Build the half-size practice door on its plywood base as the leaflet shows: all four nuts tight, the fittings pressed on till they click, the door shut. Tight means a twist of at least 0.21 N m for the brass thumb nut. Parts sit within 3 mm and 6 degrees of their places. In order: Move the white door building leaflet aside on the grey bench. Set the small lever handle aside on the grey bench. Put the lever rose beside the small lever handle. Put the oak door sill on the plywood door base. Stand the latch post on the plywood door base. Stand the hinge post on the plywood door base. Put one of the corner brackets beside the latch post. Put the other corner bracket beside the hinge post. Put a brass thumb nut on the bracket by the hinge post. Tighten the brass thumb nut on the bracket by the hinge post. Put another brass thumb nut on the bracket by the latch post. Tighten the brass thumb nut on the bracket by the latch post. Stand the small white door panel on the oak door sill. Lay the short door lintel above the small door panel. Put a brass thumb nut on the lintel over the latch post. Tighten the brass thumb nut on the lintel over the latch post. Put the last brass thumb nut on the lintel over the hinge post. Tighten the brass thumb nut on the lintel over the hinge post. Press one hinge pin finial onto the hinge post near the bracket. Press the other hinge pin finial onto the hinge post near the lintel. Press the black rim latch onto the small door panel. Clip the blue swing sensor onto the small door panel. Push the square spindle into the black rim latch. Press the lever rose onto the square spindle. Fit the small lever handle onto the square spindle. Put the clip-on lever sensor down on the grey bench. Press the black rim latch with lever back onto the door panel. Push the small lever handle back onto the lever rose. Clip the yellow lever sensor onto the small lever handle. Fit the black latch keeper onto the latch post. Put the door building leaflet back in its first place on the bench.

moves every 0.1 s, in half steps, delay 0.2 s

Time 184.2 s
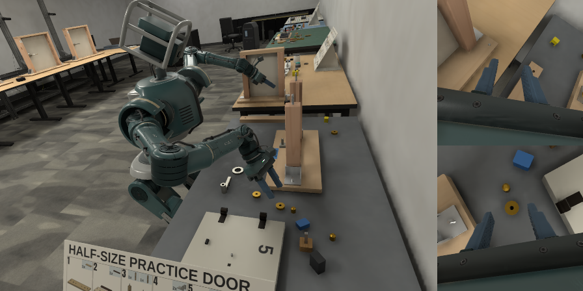C529 R528641420542586470443500418054e460578379 L561612613576564511514500401038e451559632

R507524495
R509536494
R511544492
R511544492
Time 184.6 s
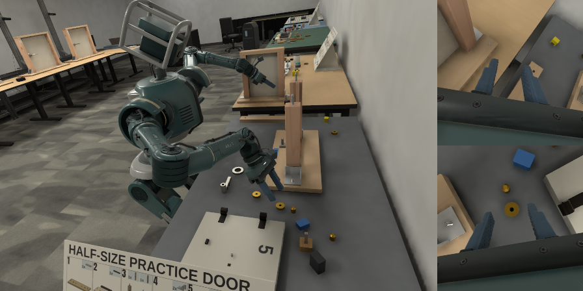C529 R529645420542586471443500418054e460580379 L561612613576564511514500401038e451559632

R509540492e509512506
R507532495
R506524497
R502514500
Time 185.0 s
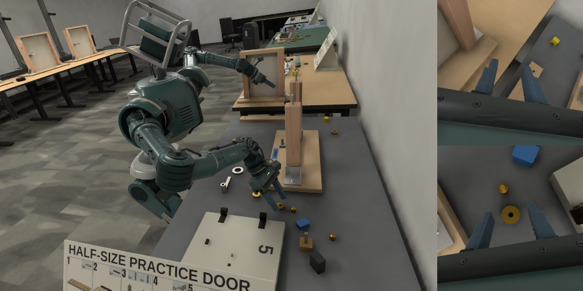C529 R532654418542586470443500418054e462583380 L561612613576564511514500401038e451559632

hold
R500500500
R500500498500500500460
R500500498500500500460
R500500500500500500460
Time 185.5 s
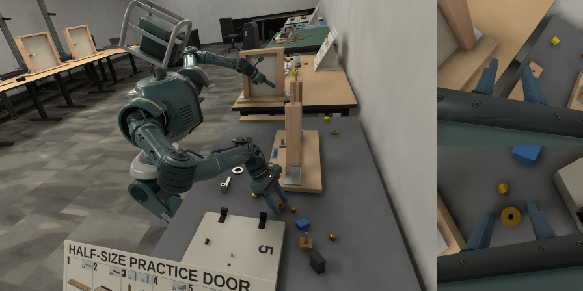C529 R532656418542586470443500418054e463585380 L561612613576564511514500401038e451559632

R500500500500500502460
R500500500500500502467
R500500500500500500500
hold
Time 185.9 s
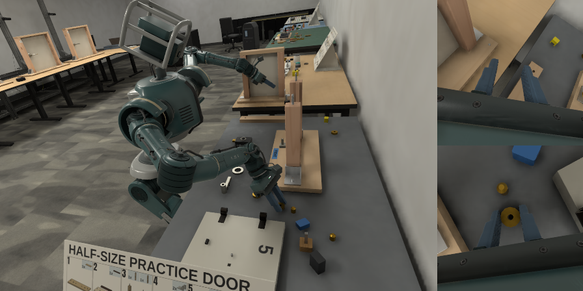C529 R532656418542586471443500418029e463585380 L561612613576564511514500401038e451559632

hold
R500484500
R500466500
R502448500
R502440500
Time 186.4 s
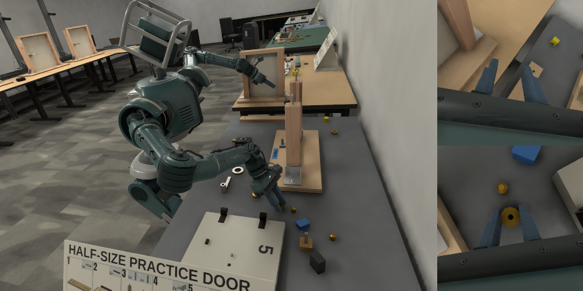C529 R532655418542586471443500418029e462584380 L561612613576564511514500401038e451559632

R500446500
R500462500
R500480500
R500494500
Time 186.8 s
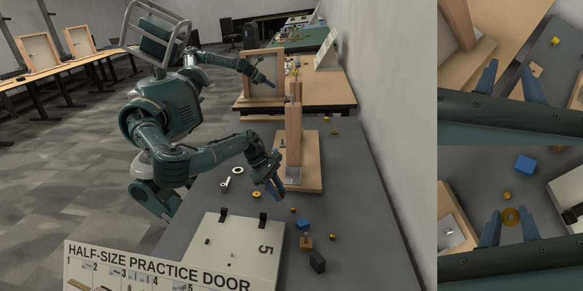C529 R532644418542586471443500418029e461580379 L561612613576564511514500401038e451559632

hold
hold
R504484499496488511500e507480505
R506468497492474522500e509470506
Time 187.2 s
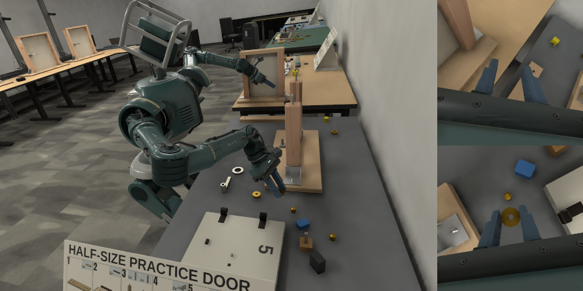C529 R532641418542586471443500418029e460579379 L561612613576564511514500401038e451559632

R509456496489460530500e512462510
R510454498488450537500
R511458502491444538500
R511466506495440540500 L500500500
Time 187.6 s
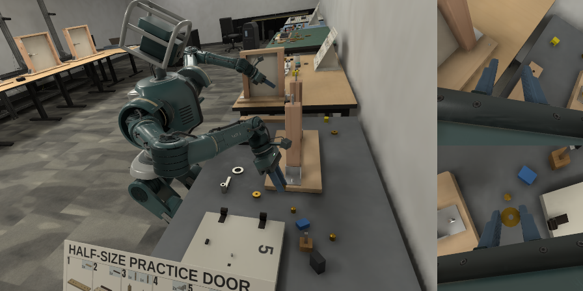C529 R534634417533591473464486408029e462573380 L561612613576564511514500401038e451559632

R510474510499436539500
R511476514504434534500
R510482519510434531500
R510488523513434528500
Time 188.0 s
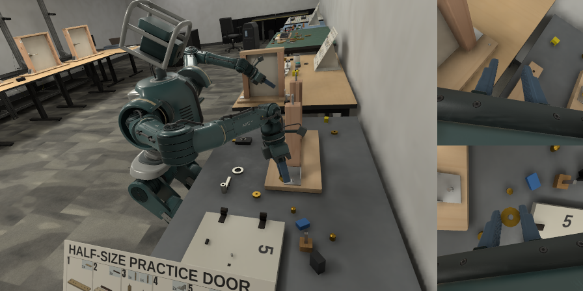C529 R536627419516597482513480403029e467568383 L561612613576564511514500401038e451559632

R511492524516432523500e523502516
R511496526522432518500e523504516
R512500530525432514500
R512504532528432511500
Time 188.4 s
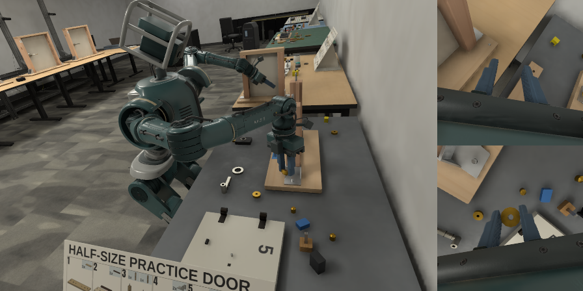C529 R538624424502600497561497421029e472568387 L561612613576564511514500401038e451559632

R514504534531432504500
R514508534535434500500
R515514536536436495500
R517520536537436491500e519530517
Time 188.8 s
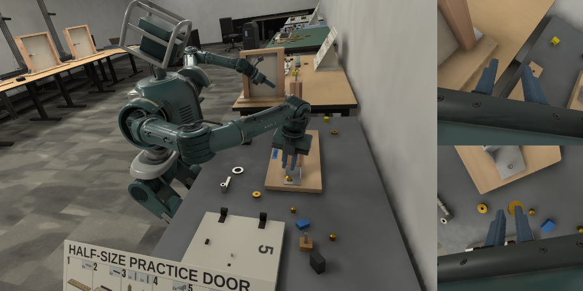C529 R541625431492598518591515462011e476573390 L561612613576564511514500401038e451559632

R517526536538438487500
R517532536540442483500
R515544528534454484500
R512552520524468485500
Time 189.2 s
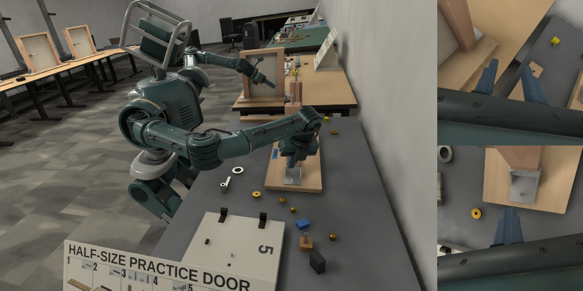C529 R544630439485591539599511512000e481580394 L561612613576564511514500401038e451559632

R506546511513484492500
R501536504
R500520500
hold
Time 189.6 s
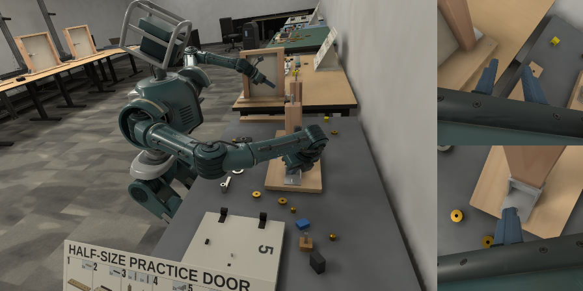C529 R546640442483585549595500532000e483589397 L561612613576564511514500401038e451559632

hold
R495500485498508498500
R488500466498516498540
R478500445498526498540e453492452
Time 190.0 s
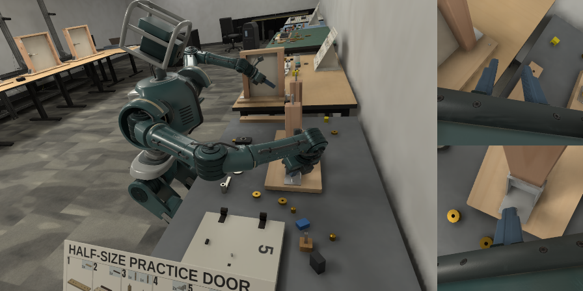C529 R546641442484586549595500531000e483591397 L561612613576564511514500401038e451559632

R469500432498534500540e435492443
R461498430500536500540e424492441
R456500439502536500536
R463500454502528502500
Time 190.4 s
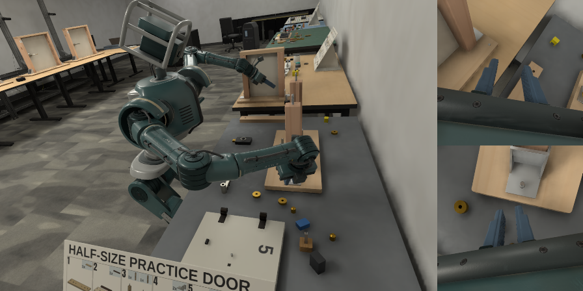C529 R541641430495587550599500511022e473589387 L561612613576564511514500401038e451559632

R474502470502520502500
R487500486
hold
R500500500
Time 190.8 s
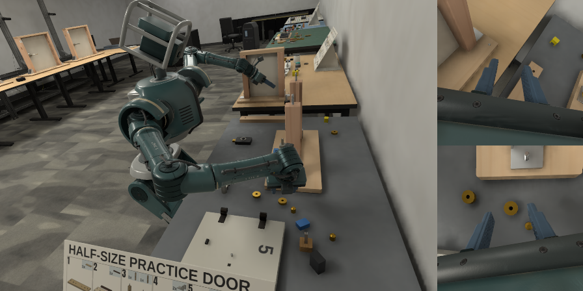C529 R534641421505586551600500492053e459589378 L561612613576564511514500401038e451559632

hold
R500502502
R501512504
R500524510
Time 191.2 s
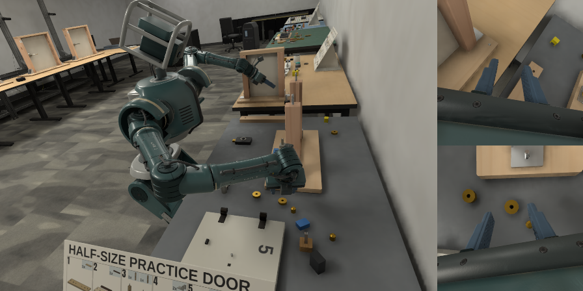C529 R534641421504586551600500492053e458589378 L561612613576564511514500401038e451559632

R501536514
R501542516
R501544514
R501540514
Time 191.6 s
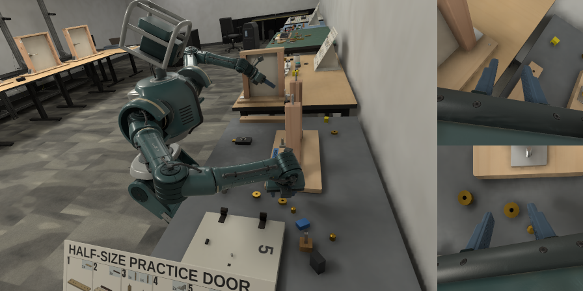C529 R534647423504586551600500492053e459591379 L561612613576564511514500401038e451559632

R500534510
R501526506
R501514504
R500504502
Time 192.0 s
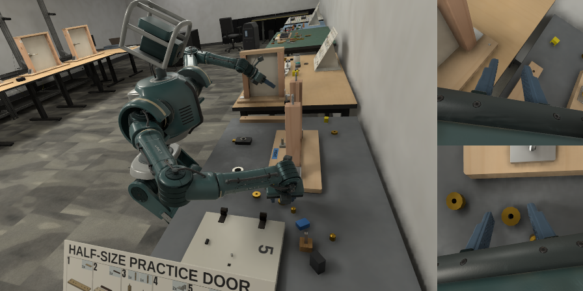C529 R534655426504586551600500492053e460595380 L561612613576564511514500401038e451559632

R500500500
R500500500500500500460
R500500500500500500460
R500500500500500500460
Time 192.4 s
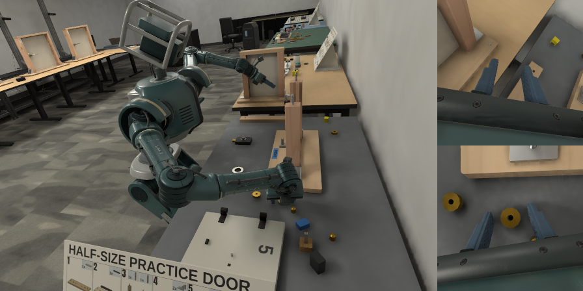C529 R534656426504586551600500492053e460596380 L561612613576564511514500401038e451559632

R500500500500500500460
hold
hold
hold
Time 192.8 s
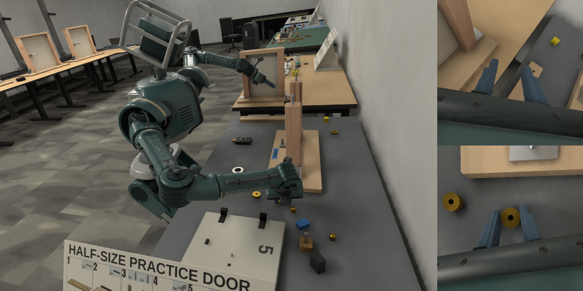C529 R534656426504586551600500492029e460596380 L561612613576564511514500401038e451559632

hold
R500484500e502486498
R500466500
R502448500
R502440500
R500446500
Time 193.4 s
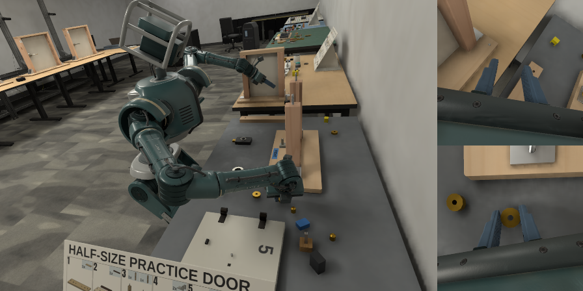C529 R534653426504586551600500492029e460593380 L561612613576564511514500401038e451559632

R500462500
R500480500
hold
hold
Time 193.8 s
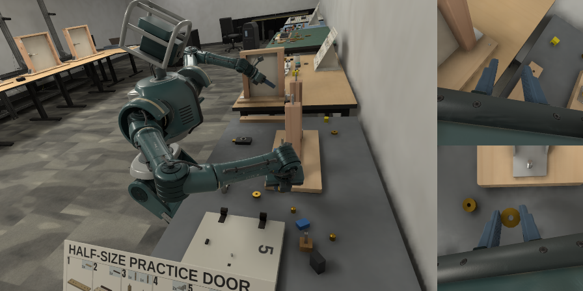C529 R534642426504586551600500492029e459590379 L561612613576564511514500401038e451559632

R500500500
R500498502
R505488507500494500500
R513476516500486500500
R522462529500478500500
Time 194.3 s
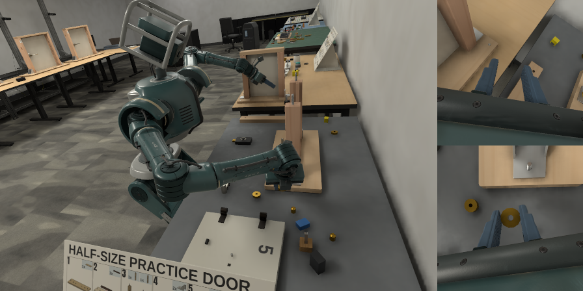C529 R534641426504586551600500492029e459589379 L561612613576564511514500401038e451559632

R530456539498470500500e559476534
R538470552498462500500
R543492557500458500500
R535520548502468500500
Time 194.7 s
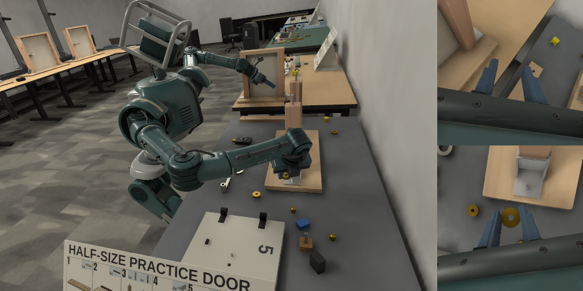C529 R539633433494586550599500511029e468587384 L561612613576564511514500401038e451559632

R524538532502482500500
R511542514500492500500
R503532506
R500518500
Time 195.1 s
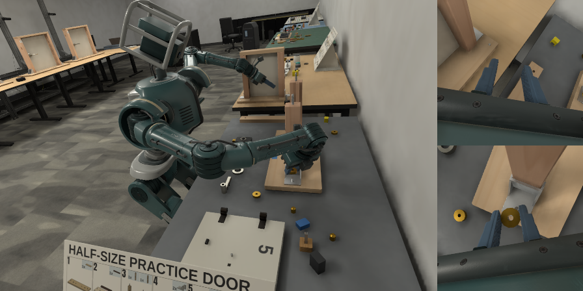C529 R546638442483586549595500532029e482588396 L561612613576564511514500401038e451559632

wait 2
R500500500
R500500502
R502506512
R504510520
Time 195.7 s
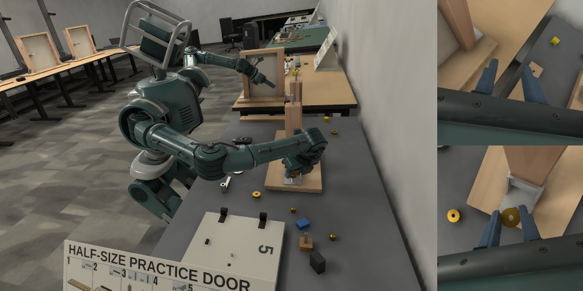C529 R546641442483586548595500532029e483590397 L561612613576564511514500401038e451559632

R503514518
R502514510
R501510506
hold
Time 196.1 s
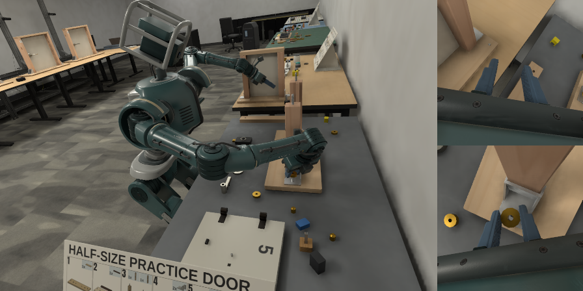C529 R547643445483586548595501532029e484592398 L561612613576564511514500401038e451559632

hold
hold
R500502498
R498506498
R498510498
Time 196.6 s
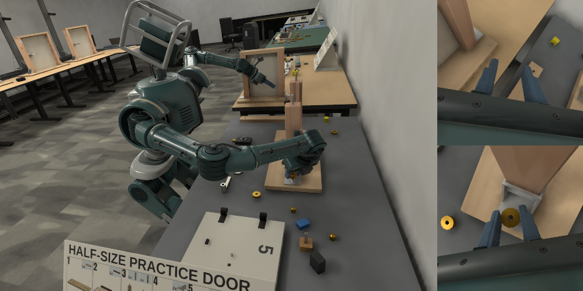C529 R547645446483586548595500532029e484592399 L561612613576564511514500401038e451559632

R500510500
hold
hold
hold
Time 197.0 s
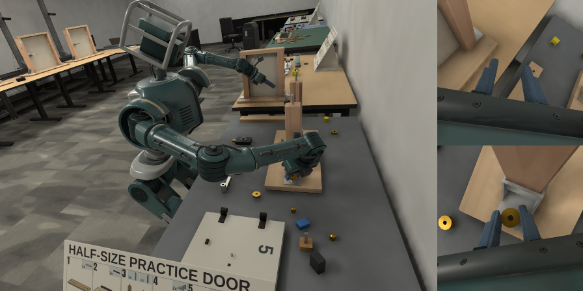C529 R547647446483586548595500532029e484593399 L561612613576564511514500401038e451559632

R500506500
R500512500e500502502
R500512500e498498500
R500504498
R500504498500500500500
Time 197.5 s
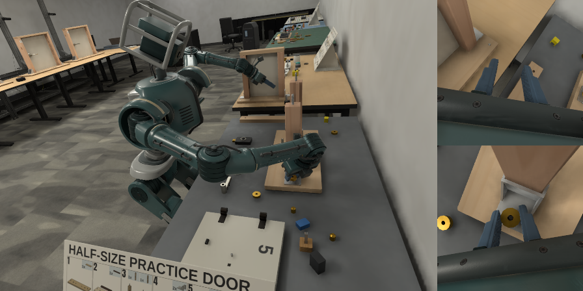C529 R547648446483586548595500532029e484594399 L561612613576564511514500401038e451559632

hold
R500504498500504500500
R502504500500524500500
R502502502500550500500
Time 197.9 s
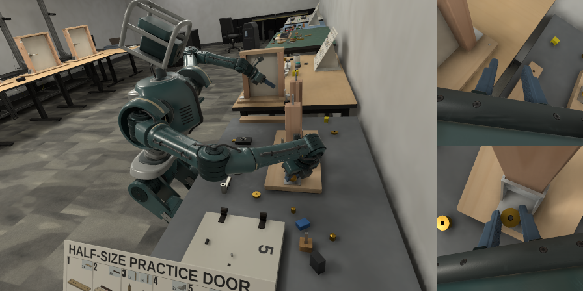C529 R547648446483586549595500532029e484593399 L561612613576564511514500401038e451559632

R504502501498578500500
R504504499498596500500e439488442
R504502499500596500500
R502502498502586502500
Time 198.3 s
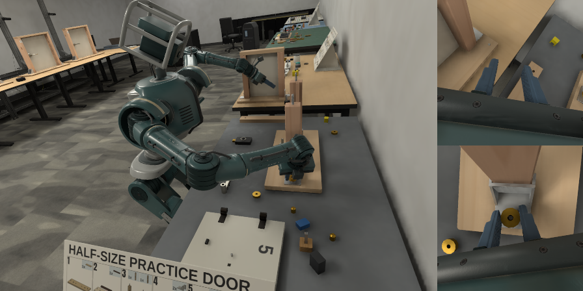C529 R548648446506586550599500488029e477594392 L561612613576564511514500401038e451559632

R502502498502580502500
R500502498500578502500
R500504498501578504500e493510497
R498504498501576504500e497540505
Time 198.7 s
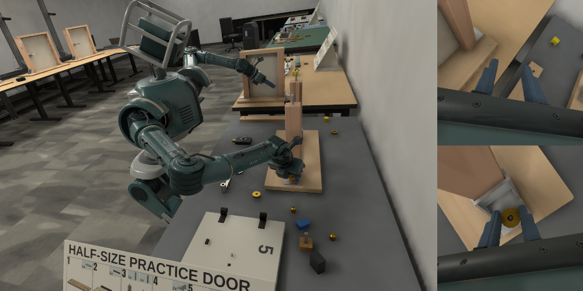C529 R549648446536585537572500431029e468590384 L561612613576564511514500401038e451559632

R498502498500570502500e504550513
R498502498502560502500
R496502501502538502500
hold
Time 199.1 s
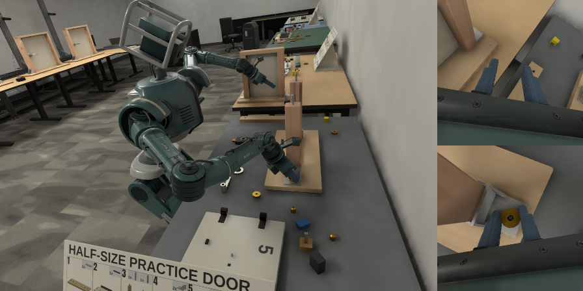C529 R549648445550585514526500404029e467595385 L561612613576565511514500401038e451559632

hold
hold
R496506503500476502514
R499508504501448504508
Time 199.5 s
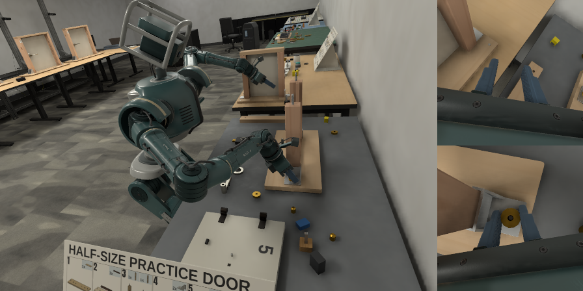C529 R549648445552585508515501401029e469597386 L561612613576564511514500401038e451559632

R499510504501430504500e490480488
R500500502502422500500
R498498502502418500500
R496500503500416500500
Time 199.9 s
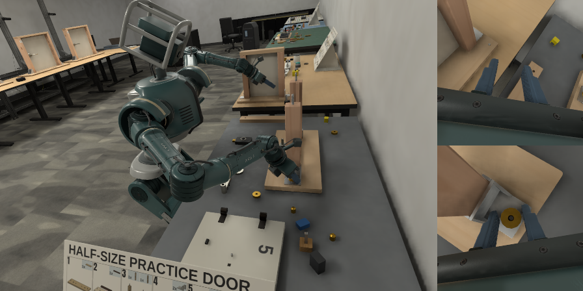C529 R549649445543586527552501414037e467595384 L561612613576564511514500401038e451559632

R497500505500414500500
R494500503500412500500
R494500503500404498500e555498543
R492500501502396498500
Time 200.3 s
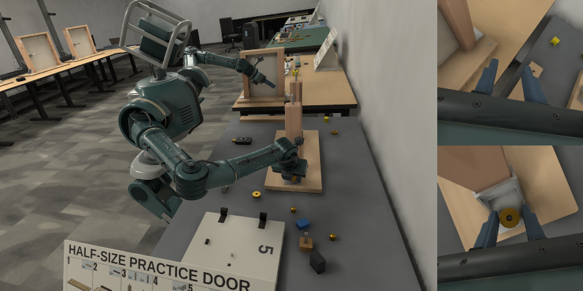C529 R548649446519586547592501461037e469596386 L561612613576564511514500401038e451559632

R494498499500390498500
R494500499500388500500
R496498499500406500500e567484587
R495500497500436500485
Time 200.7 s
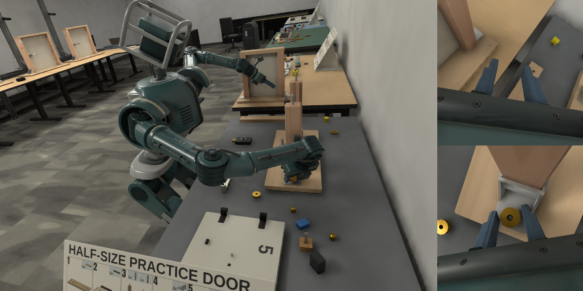C529 R547649446481586548593500537037e483596398 L561612613576564511514500401038e451559632

R499500496498488498500
R502502500498538498500
R504502501498580498500
R506504501498606500500e428508409
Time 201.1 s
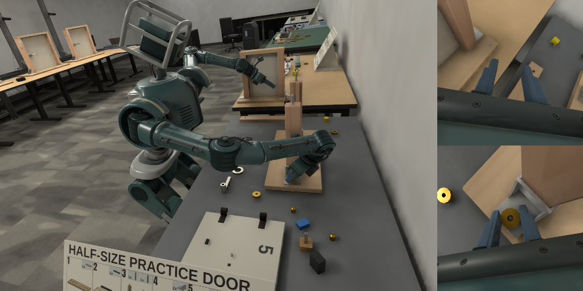C529 R546649446468586540578500563029e492594410 L561612613576564511514500401038e451559632

R508504501500614500500
R508504499500612502490
R508504499500602502500e442486448
R506504497500590502500
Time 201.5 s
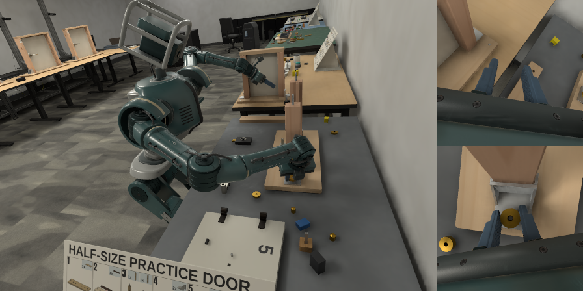C529 R548649446504586551600500492029e478596393 L561612613576564511514500401038e451559632

R505504495500584502500
R503504495500582502500
R503504495500580502500e489520498
R502504498500578502500e493550507
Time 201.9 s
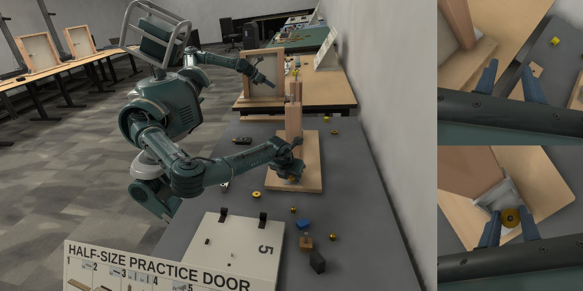C529 R549649446535586538573500432029e468593384 L561612613576564511514500401038e451559632

R501504496502572500500e501556516
R502502498502560500514
R500502500502518502508
R498502502502468502500
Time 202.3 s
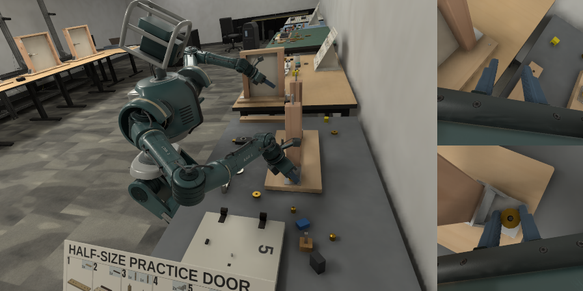C529 R549649445550586514527500404029e467600385 L561612613576564511514500401038e451559632

R498500502500436500500e487482486
R499500504500420500500
R497500505502414500500
R497498505502412500500
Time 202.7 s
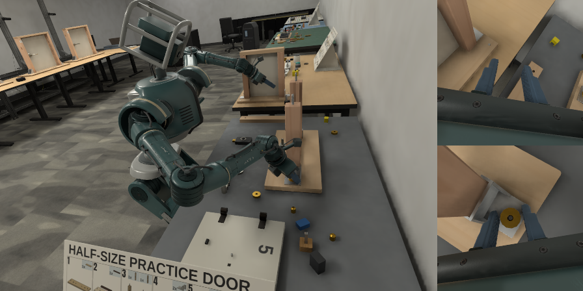C529 R549649445544586526550501414037e466599385 L561612613576564511514500401038e451559632

R494500503500412500500
R494500503500408498500
R494500503502400498500
R494500501502392500500e573492564
